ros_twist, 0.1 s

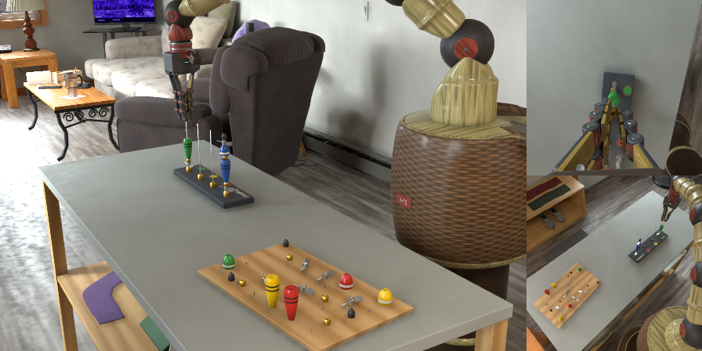R 611 -510 195, -1 0 -100, -97 -24 1, 9. Base. Camera 1149 1339 628, -37 -88 -31, -92 39 -3

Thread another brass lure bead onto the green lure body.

twist: {linear: {x: 0.005, y: 0.001, z: -0.088}, angular: {x: 0.00, y: 0.00, z: 0.00}}
gripper: {position: 0.000}
cmd_vel: {linear: {x: 0.000, y: 0.000}, angular: {z: 0.00}}
